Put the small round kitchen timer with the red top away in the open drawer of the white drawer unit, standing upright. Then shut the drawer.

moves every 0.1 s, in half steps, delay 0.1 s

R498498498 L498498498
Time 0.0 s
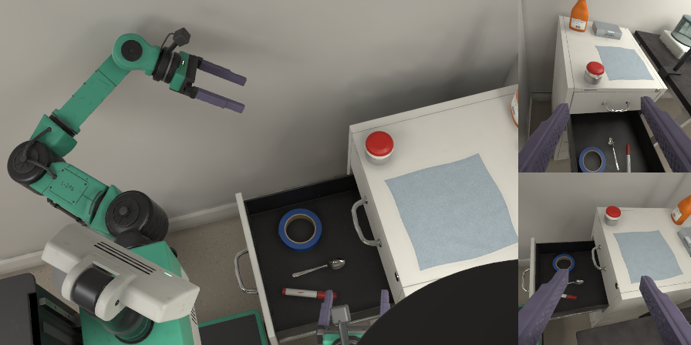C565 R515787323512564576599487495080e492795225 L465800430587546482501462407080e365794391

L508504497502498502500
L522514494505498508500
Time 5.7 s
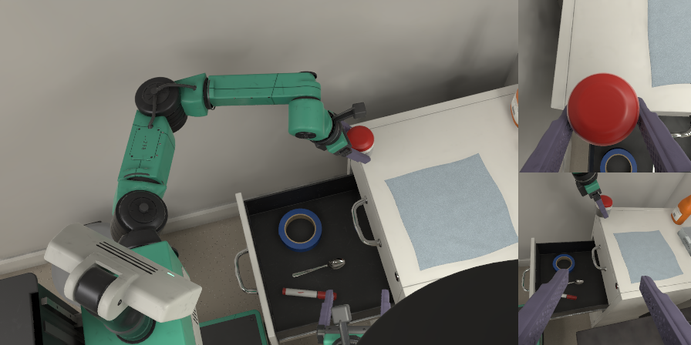C565 R515787323512564576599487495080e492795226 L523844420548586517534500406061e424792421

L427552488500494500500
L445578490500494500500
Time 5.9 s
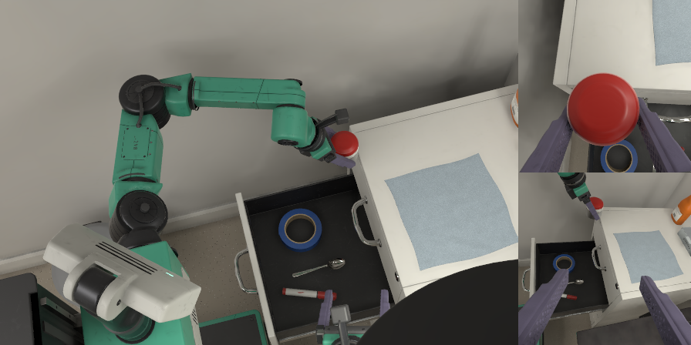C565 R515787323512564576599487495080e492795226 L514847418548586519536500407061e417789421

L472596496500494500500
L492604501500494502500
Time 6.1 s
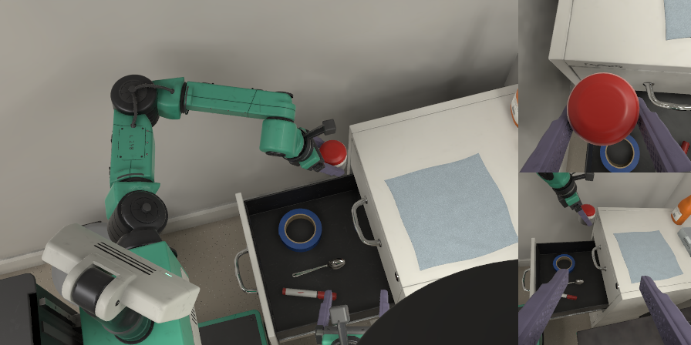C565 R515787323512564576599487495080e492795226 L509857418547586520538500408061e413788421

L504606500500494502500
L510604499500494500500
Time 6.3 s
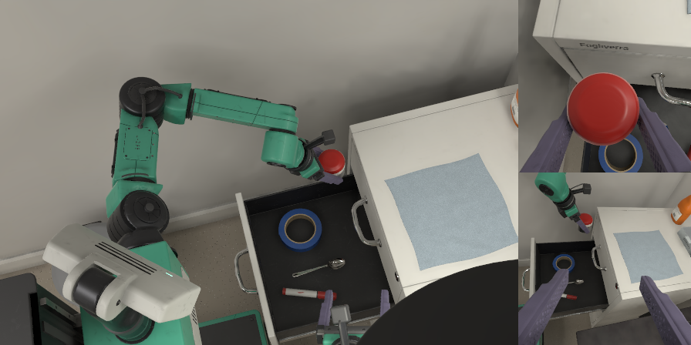C565 R515787323512564576599487495080e492795226 L510869418546586521540500409061e415791421

L512602497500496498500
L509600493
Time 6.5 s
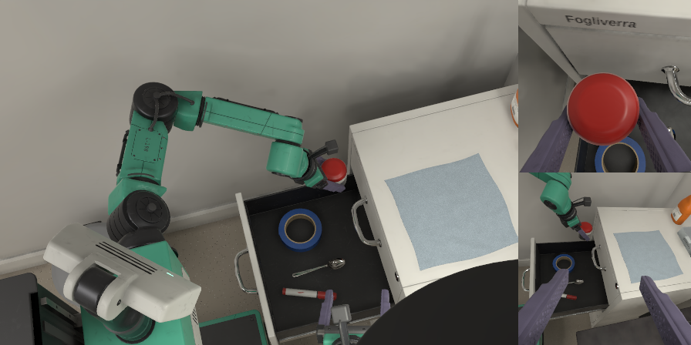C565 R515787323512564576599487495080e492795226 L511881418545587521542500409061e419796421

L509596487502498498500
L507594481e545546480
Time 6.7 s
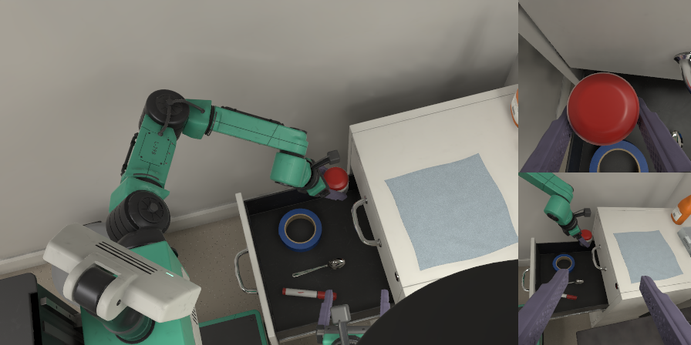C565 R515787323512564576599487495080e492795226 L512892417546586521543500410061e424801419

L506592477
L504588478500500500500
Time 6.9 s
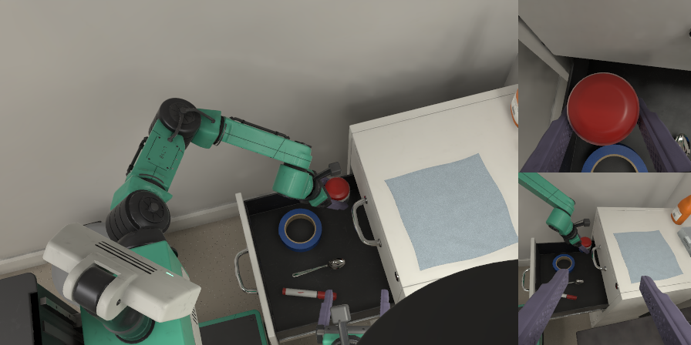C565 R515787323512564576599487495080e492795225 L513903415546586522543500410061e428806417

L503582482
L501574488
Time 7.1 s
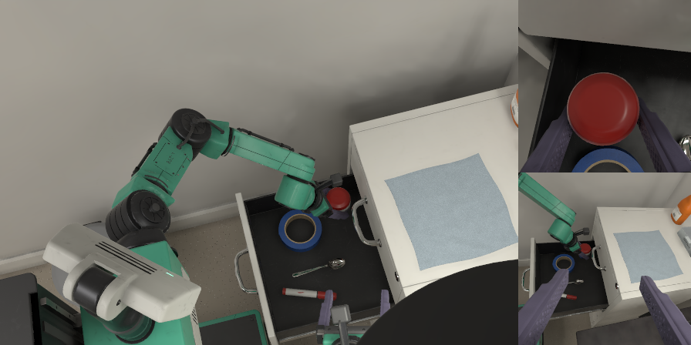C565 R515787323512564576599487495080e492795225 L513913413545586522543500410061e433812414

L500562494
L500550498
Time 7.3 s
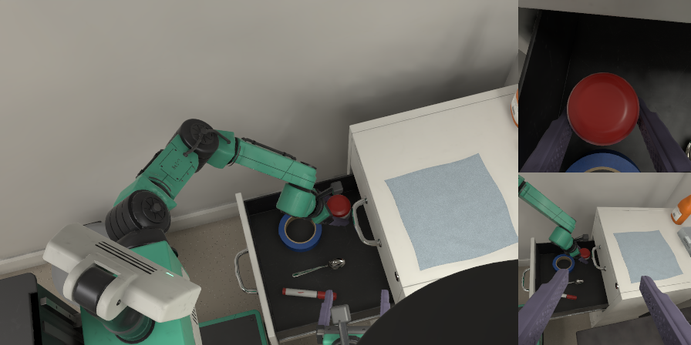C565 R515787323512564576599487495080e492795225 L514921412545586522543500410061e436817411

L500536498
L500522498
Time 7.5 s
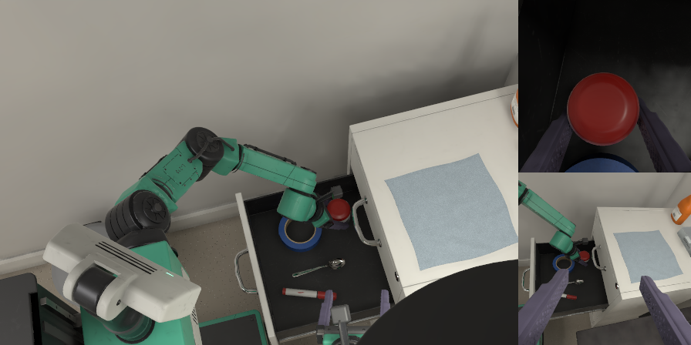C565 R515787323512564576599487495080e492795225 L514927412545586522543500410061e438820408

L498510500
hold
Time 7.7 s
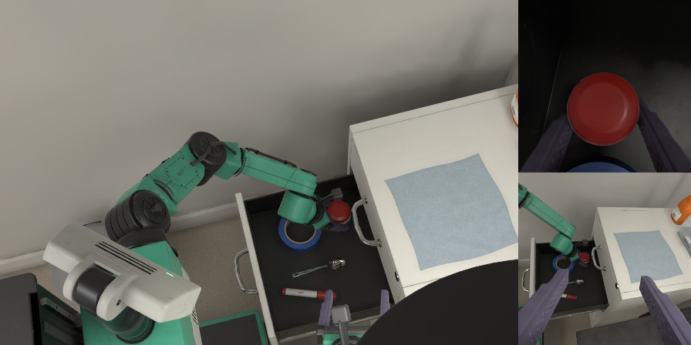C565 R515787323512564576599487495080e492795225 L514928412546586522543500410061e439822406

hold
hold
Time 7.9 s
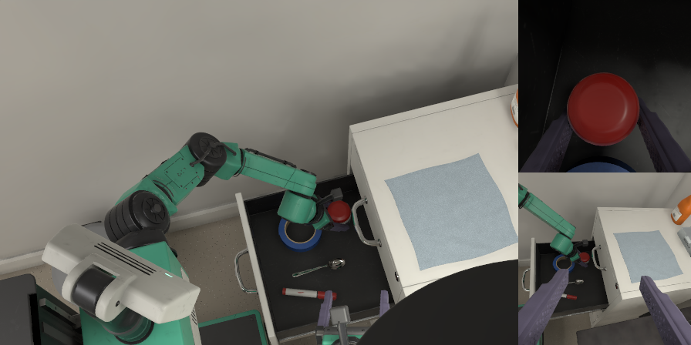C565 R515787323512564576599487495080e492795225 L514928412546586522543500410061e439822406

L496504500500500500519
hold
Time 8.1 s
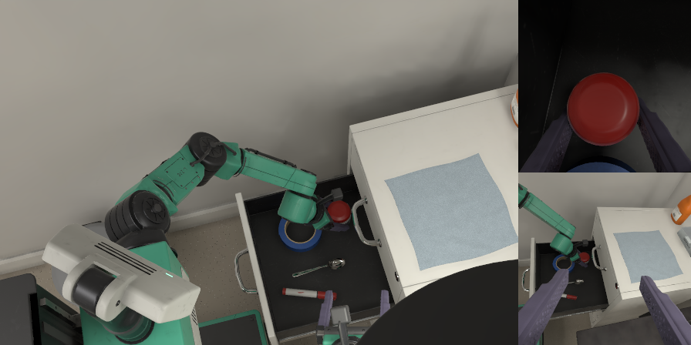C565 R515787323512564576599487495080e492795225 L514928412546586522543500410061e439822406

hold
L500498500
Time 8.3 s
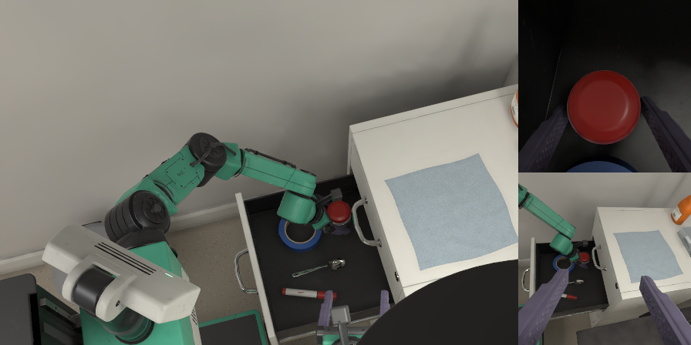C565 R515787323512564576599487495080e492795225 L514929412546586522543500410080e439822406

L498488498
L494470497
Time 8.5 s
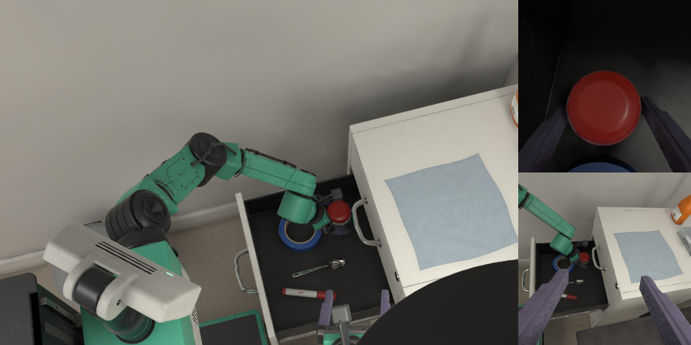C565 R515787323512564576599487495080e492795225 L514929412546586522543500410080e439822406

L490450495
L485432493
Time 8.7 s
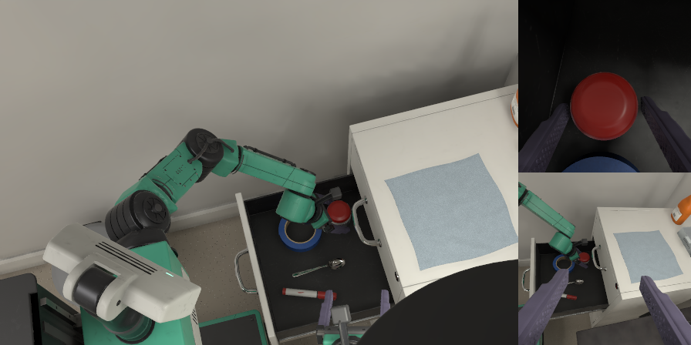C565 R515787323512564576599487495080e492795225 L513925411546586522543500410080e438821407

L475422490500504502500
L463418487500510502500
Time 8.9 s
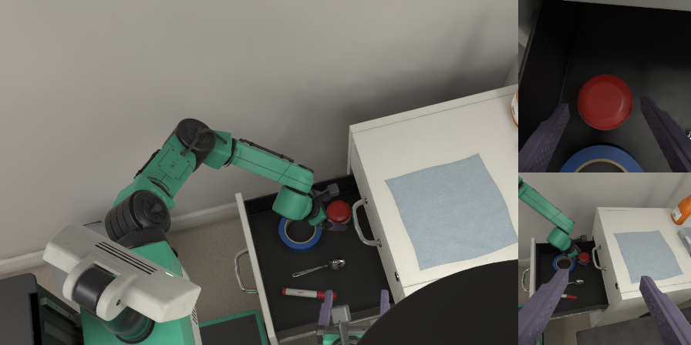C565 R515787323512564576599487495080e492795225 L511917411546586522543500410080e434817411

L445426484498518504460
L426438480498528506460
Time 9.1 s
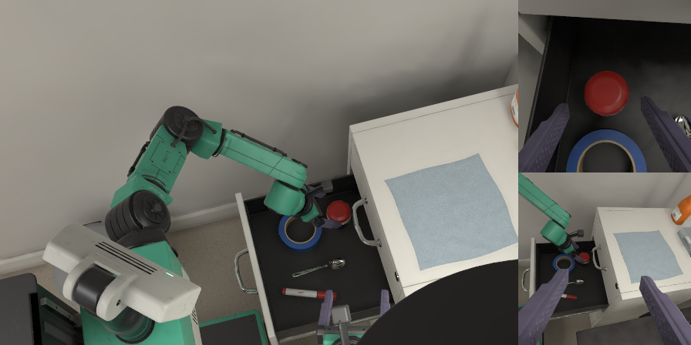C565 R515787323512564576599487495080e492795225 L506908409546587520539500408080e428811416

L414446477498534506460
L408452475499536508460
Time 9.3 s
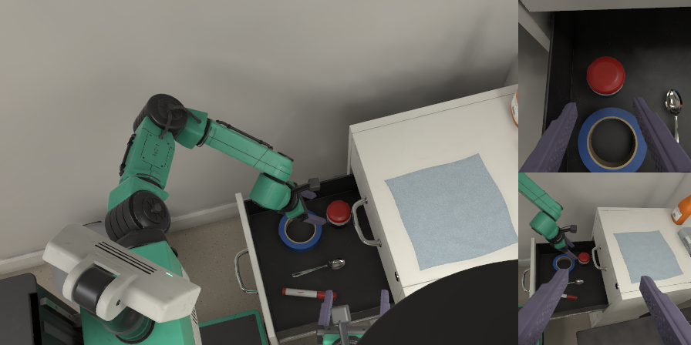C565 R515787323512564576599487495080e492795225 L498902407546588514528501404047e421804419

L404458474497536508460
L404462474497536506500
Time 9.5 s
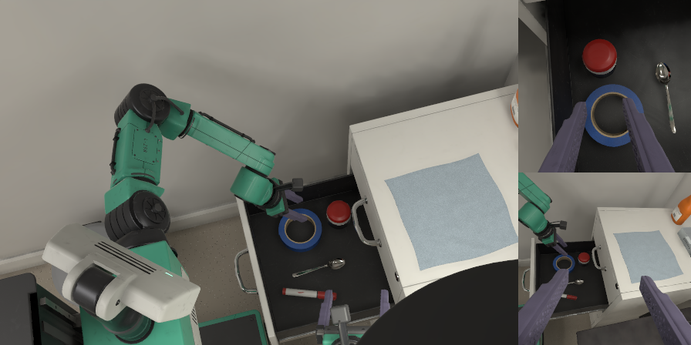C565 R515787323512564576599487495080e492795225 L487897405545589508515501401040e414796420

L402468474498536502500
L397476472498534500500e449432484
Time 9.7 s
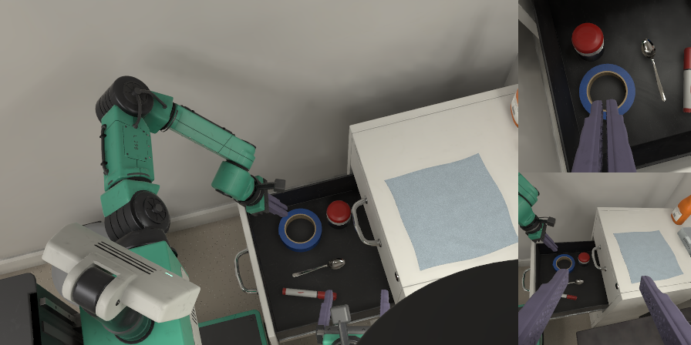C565 R515787323512564576599487495080e492795225 L477893402544590501502501400000e407788420

L395484470498530496500e460438481
L397490470497528492500e481444484
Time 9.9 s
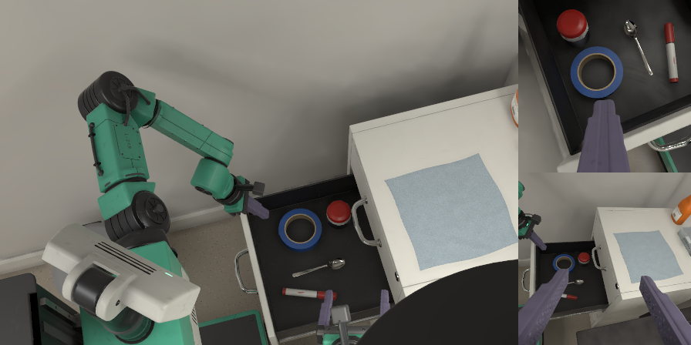C565 R515787323512564576599487495080e492795225 L466891400544590496490501401000e401780419

L405504472497526492500
L420520476498522494500
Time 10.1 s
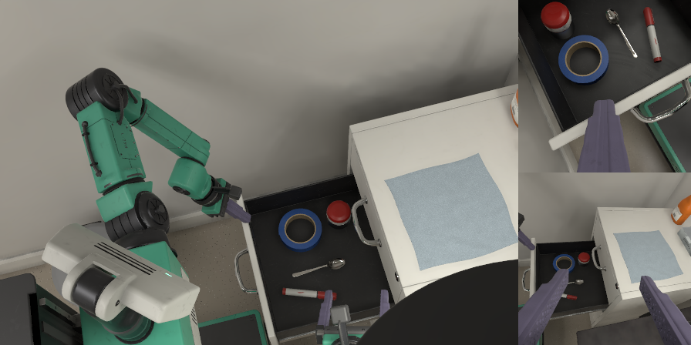C565 R515787323512564576599487495080e492795226 L455890397546588491480500402000e398774417

L444540482498516496500
L473560490500510498500
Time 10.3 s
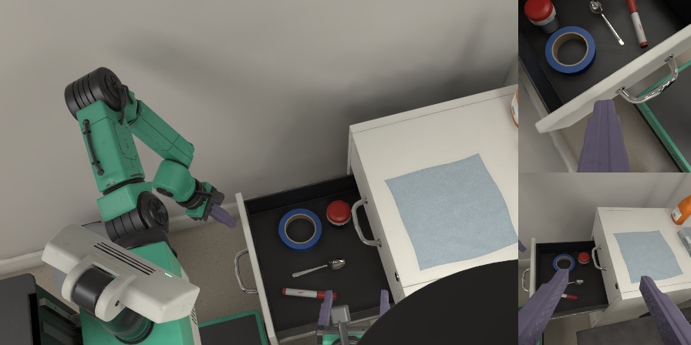C565 R515787323512564576599487495080e492795226 L447893395547587486472500404000e398772416

L494562497500504498500
L502548500
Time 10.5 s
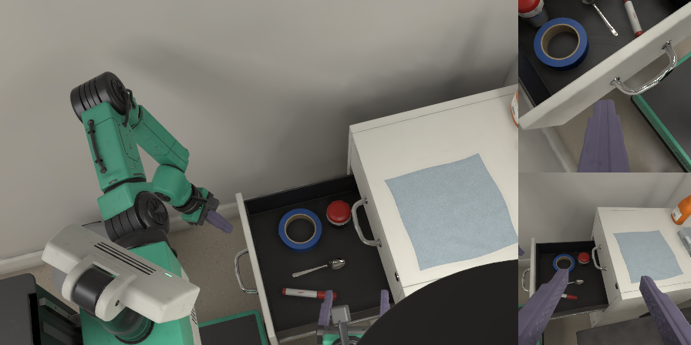C565 R515787323512564576599487495080e492795226 L445900394548587485469500405000e399778417

L504528500
L502510500
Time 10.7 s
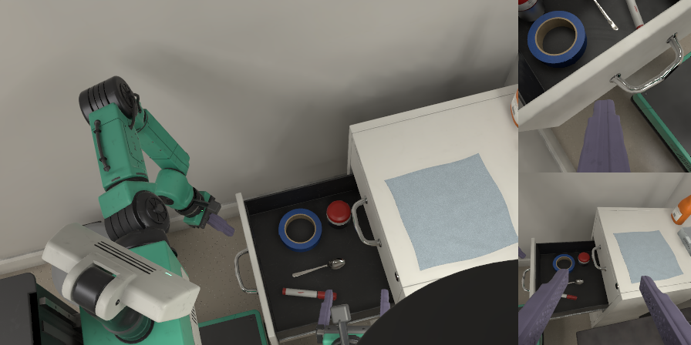C565 R515787324512564576599487495080e492795226 L446905394548586484469500405000e401784419

hold
hold
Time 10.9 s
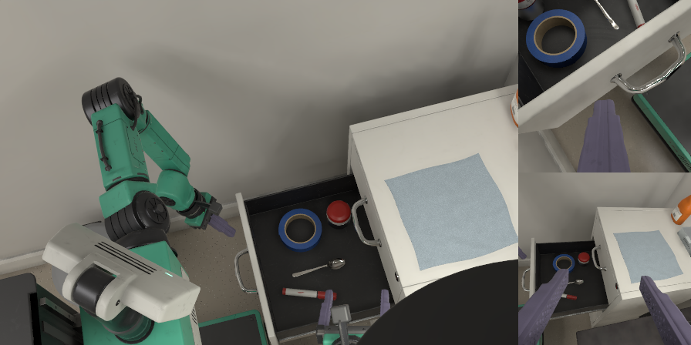C565 R515787323512564576599487495080e492795226 L446906394548586485469500405000e401785419

hold
L514498503
L531498506500496498500
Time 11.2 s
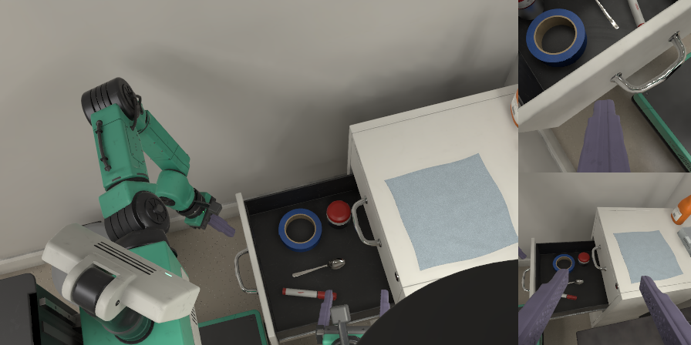C565 R515787323512564576599487495080e492795226 L446906394548587485470500405000e401785419

L545500508500492496500
L557498513500490494500
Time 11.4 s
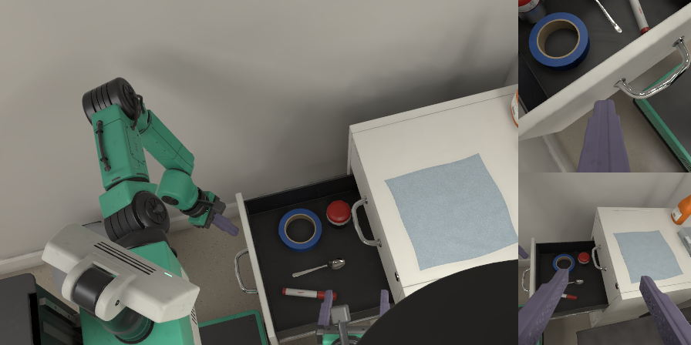C565 R515787323512564576599487495080e492795226 L449906395548586485471500404000e402786419

L580498520501486490500
L596498524501484490500
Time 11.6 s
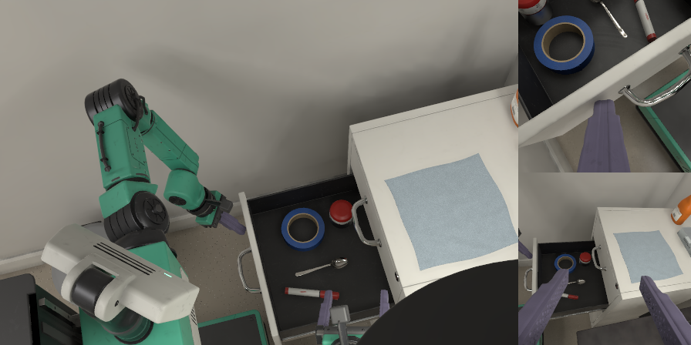C565 R515787323512564576599487495080e492795226 L455906396550586487474500403000e403788419

L600496526499482488500
L598496524499482488500
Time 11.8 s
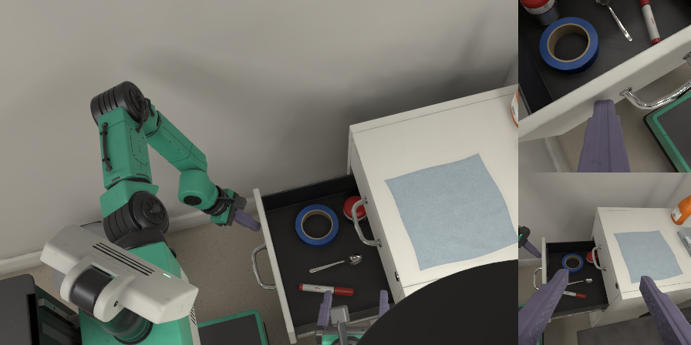C565 R515787323512564576599487495080e492795226 L465906398553584490480501402000e406791420

L594496524501482488500
L594496522501480488500
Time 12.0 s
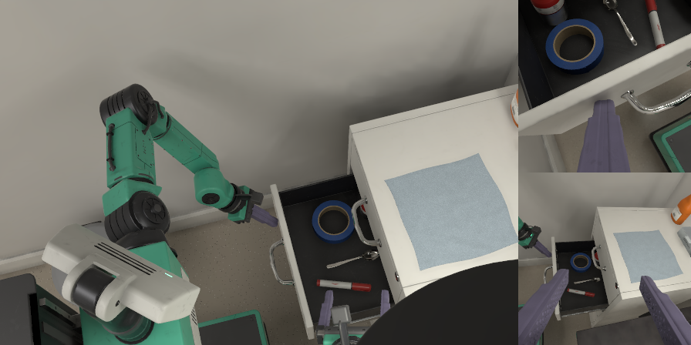C565 R515787323512564576599487495080e492795226 L476906401557582493487501401000e409795420

L594496522499480488500
L596496522499482488500
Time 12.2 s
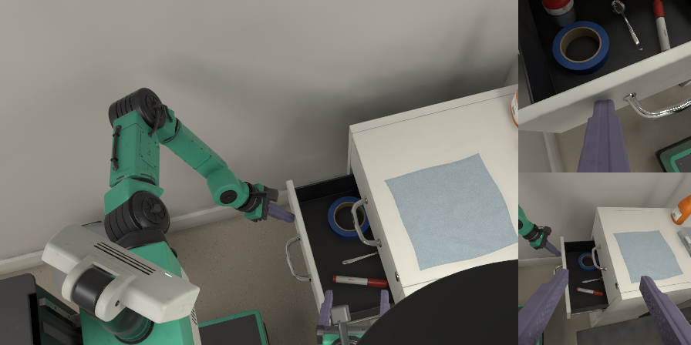C565 R515787323512564576599487495080e492795226 L486906403561579498494502400000e412799420

L596496522499482488500
L594496522499480488500e553530490
